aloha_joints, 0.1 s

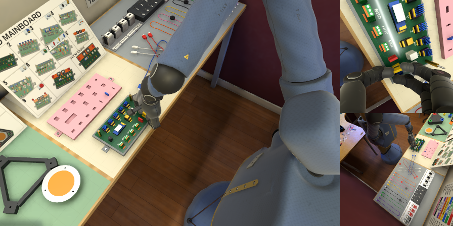R joints 143 14 -123 131 -56 17 -136, 578 -28 766, 25 -11 -96, 88 -40 27, 3, tips 0 -15 158, 15 17 160, -15 3 157. Torso joints 321. Base. Camera 235 357 1618, 27 -44 -85, -83 -56 3
[2.496, 0.239, -2.144, 2.293, -0.978, 0.299, -2.377, 0.02, 0.000, -0.015, 0.158, 0.015, 0.017, 0.160, -0.015, 0.003, 0.157, 0.321, 0.000, 0.000, 0.000]

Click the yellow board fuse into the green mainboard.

[2.496, 0.239, -2.144, 2.293, -0.978, 0.298, -2.377, 0.00, 0.000, -0.009, 0.155, 0.015, 0.006, 0.154, -0.015, 0.003, 0.157, 0.321, 0.000, 0.000, 0.000]
